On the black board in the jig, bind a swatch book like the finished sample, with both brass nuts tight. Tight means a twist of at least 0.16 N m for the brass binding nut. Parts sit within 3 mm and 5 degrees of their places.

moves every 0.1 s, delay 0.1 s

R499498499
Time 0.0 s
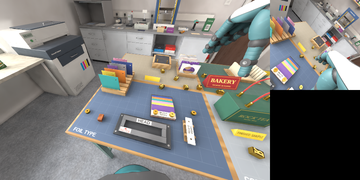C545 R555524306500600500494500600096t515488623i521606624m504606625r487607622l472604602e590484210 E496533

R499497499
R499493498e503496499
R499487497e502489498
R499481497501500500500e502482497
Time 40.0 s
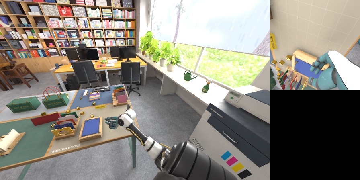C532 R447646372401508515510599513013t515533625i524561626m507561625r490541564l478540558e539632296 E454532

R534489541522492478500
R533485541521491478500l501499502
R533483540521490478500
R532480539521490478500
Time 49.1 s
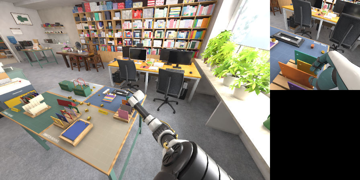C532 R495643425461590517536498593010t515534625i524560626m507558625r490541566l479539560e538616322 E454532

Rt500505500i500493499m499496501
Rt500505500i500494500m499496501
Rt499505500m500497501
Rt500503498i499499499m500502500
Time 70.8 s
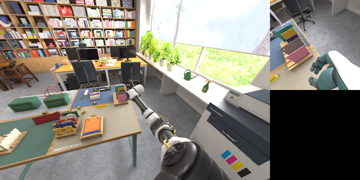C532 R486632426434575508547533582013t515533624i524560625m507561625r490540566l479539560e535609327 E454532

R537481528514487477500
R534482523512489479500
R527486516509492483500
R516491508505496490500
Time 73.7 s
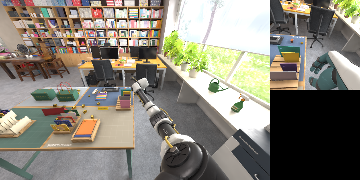C532 R502626437459590513538504593013t515533624i524560625m507561625r490540566l479539560e534602332 E454532

B491454532
B491454532
B491453532
B491454531
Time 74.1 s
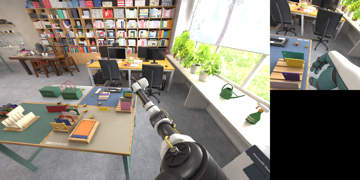C532 R502626437459590513538504593013t515533624i524560625m507561625r490540566l479539560e534603330 E454532

B491455530
B492456530
B492456530
B492458529
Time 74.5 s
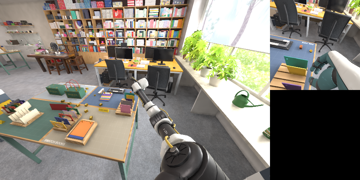C532 R502626437459590513538504593013t515533624i524560625m507561625r490540566l479539560e533602330 E454532

B492460528
B492462526
B492464525
B493466524
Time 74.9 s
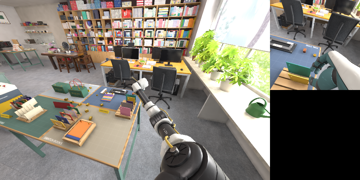C532 R502626437459590513538504593013t515533624i524560625m507561625r490540566l479539560e534603331 E454532

B494468522
B494470520
B495474518
B495477516
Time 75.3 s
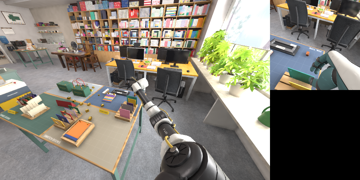C532 R502626437459590513538504593013t515533624i524560625m507561625r490540566l479539560e534603330 E454532

B496479514
B496482512
B497486510
B497489508
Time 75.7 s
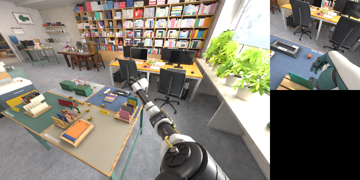C532 R502626437459590513538504593013t515533624i524560625m507561625r490540566l479539560e534603331 E454532

B498492505
B499496503
hold
hold
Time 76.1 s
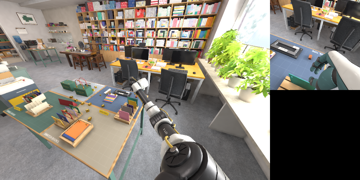C532 R502626437459590513538504593013t515533624i524560625m507561625r490540566l479539560e534603331 E454532

hold
hold
hold
R504504496
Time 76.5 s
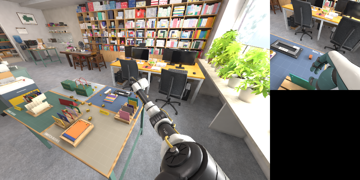C532 R502626437459590513538504593013t515533624i524560625m507561625r490540566l479539560e535603332 E454532

R506511493500501500500
R508514492
R508512493500502500500
R505506495
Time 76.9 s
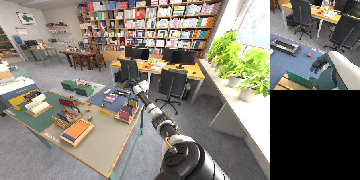C532 R505631436460591513539504592013t515533624i524560625m507561625r490540566l479539560e538604330 E454532

hold
R500499498
hold
hold
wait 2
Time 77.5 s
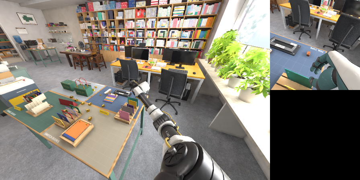C532 R505633435460590514540504592013t515533624i524560625m507561625r490540566l479539560e539606329 E454532

hold
R501497498
hold
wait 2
R499511498501500500500
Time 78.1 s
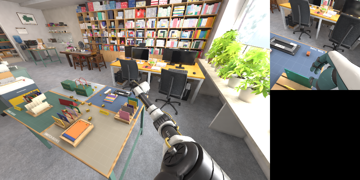C532 R506632435460590514540504592013t515533624i524560625m507561625r490540566l479539560e540605329 E454532

R498523498
R498527498
R498521498
R499517498501500499500
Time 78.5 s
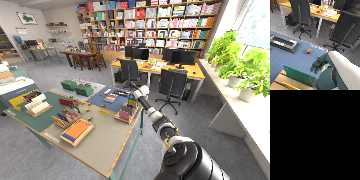C532 R505641435460590514540503592013t515533624i524560625m507561625r490540566l479539560e538608327 E454532

R500513498
R500506498
R500501498
hold
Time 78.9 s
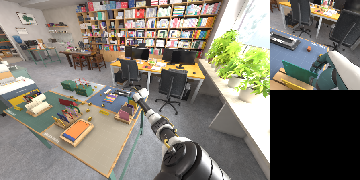C532 R505646435461591515540502592013t515533624i524560625m507561625r490540566l479539560e537610326 E454532

hold
Rt500504500i500495500m500495500
hold
Ri500495500m500495500
Rt500503500i500495500m500495500
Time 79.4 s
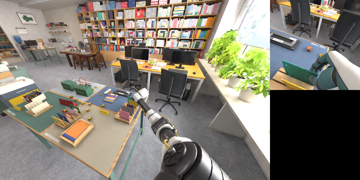C532 R505646435461591515540502592005t515536624i524556625m507557625r490540566l479539560e537610326 E454532

Rt500503500i500495500m500495500
Rt500503500m500496500
Rt500502499i499498499m499499499
Rt500504498r500500498l500500498
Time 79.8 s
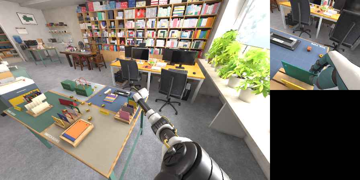C532 R505646435460591515540502592000t515537625i524552626m507552626r490540566l479539560e537610326 E454532

Rt500506498i499497499m500498499r500500497
Rr500500497l501500497
Rr500500497
hold
R500492498i500497499r500501498l500501499
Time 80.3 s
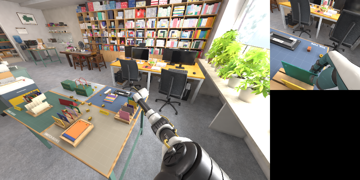C532 R505646435461591515540502592000t515538624i523552626m507553625r490540562l479539557e537610326 E454532

R500483498
R500473499
R500468499
R501461499
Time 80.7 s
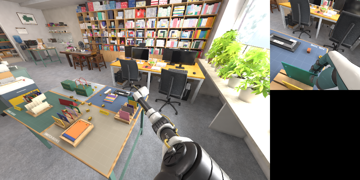C532 R505639435460591515540502592000t515538624i524552626m507552625r490541561l479540555e538608327 E454532

R501453499
R499447499499500502500
R496444499499500504500
R486449498498503510500
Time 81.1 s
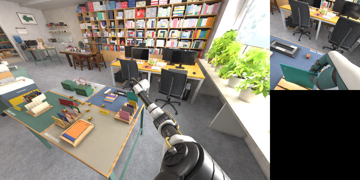C532 R505621435459590515540503592000t515538624i524552626m507553625r490541561l479540555e540601332 E454532

R472459495496506519500
R461469491494509527500
R456474488492510529500
R456476484490510529500
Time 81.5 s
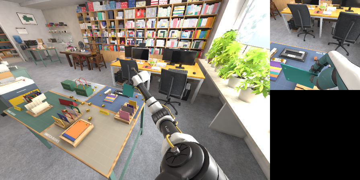C532 R492605433437576515545521587000t515538624i524552626m507553625r490541561l479540555e536599334 E454532

R456477480488509528500t501505499m499497499l500500499
R456482475486509526500
R456488471485509523500
R457496467484508520500
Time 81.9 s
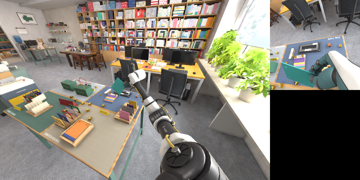C532 R476598427417553514543548576000t515538624i524552626m506552626r490541560l479540555e533600334 E454532

R460504464483508516500
R462512461482507514500
R465519461482507512500
R468524462482506510500
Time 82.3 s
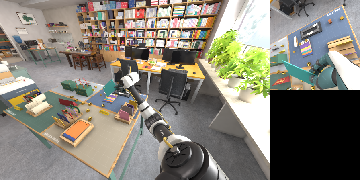C532 R459598413407535514536574557000t515538625i524552626m506552625r490541560l478540555e527606330 E454532

R470527462482505509500
R471529462482504509500
R471530463482504509500
R471530462481504509500
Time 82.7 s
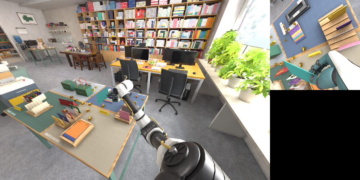C532 R446609398404525514529590534000t515538625i524552626m506552625r490541560l478540555e522615322 E454532

R472530462480504509500
R472528462480503509500
R472528462479503509500
R474524465480503508500
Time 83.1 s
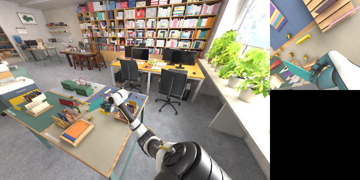C532 R434622384402517514518598506000t515537625i524552626m506552625r490541560l478540555e517622313 E454532

R478519470483503507500
R485512479488502505500
R493505489
R498500497499500501500
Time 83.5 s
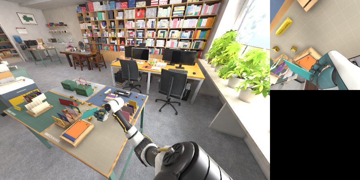C532 R425630372402510515507598481000t515537625i524552626m506552625r490541560l478540555e513627306 E454532

hold
R501498499
hold
B501504498
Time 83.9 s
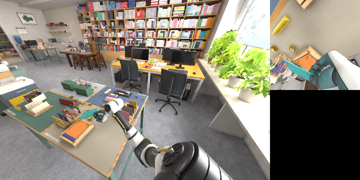C532 R424631372402510515507598480000t515537625i524552626m506552625r490541560l478540555e513627305 E454532

B502510493
B504518488
B506526483
B508533478
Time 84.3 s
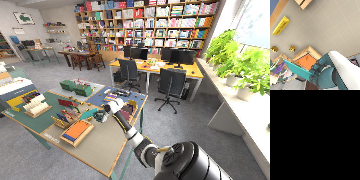C532 R424631371402509515506598480000t515537625i524552626m506552625r490541560l478540555e510627303 E454532

B510539473
B512545470
B513550466
B514554463
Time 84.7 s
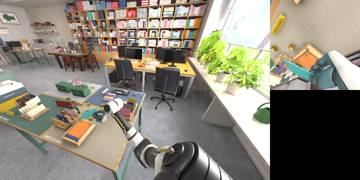C532 R424630371402510515506598481000t515537625i524552626m506552625r490541560l478540555e512627305 E454532

B515558460
B517563458
B517565456
B518568454
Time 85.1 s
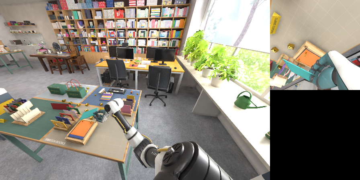C532 R424631371402510515506598481000t515537625i524552626m506552625r490541560l478540555e512627305 E454532

B518568453
B519569453
B518567454
B518566455
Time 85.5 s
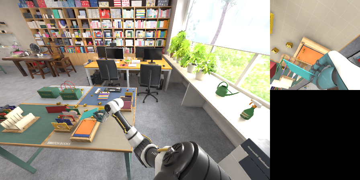C532 R425630372402510515507598481000t515537625i524552626m506552625r490541560l478540555e511627304 E454532

B517565456
B516561459
B515559461
B514555463
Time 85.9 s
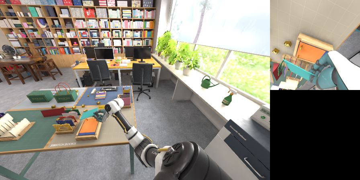C532 R425631372402510515507598480000t515537625i524552626m506552625r490541560l478540555e512627304 E454532

B513548467
B511542471
B509537475
B507530479
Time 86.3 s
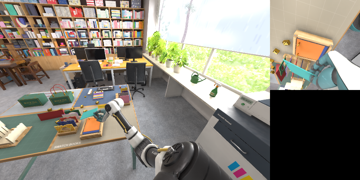C532 R425631372402510515507598481000t515537625i524552626m506552625r490541560l478540555e514627305 E454532

B506524484
B504517489
B502509494
hold
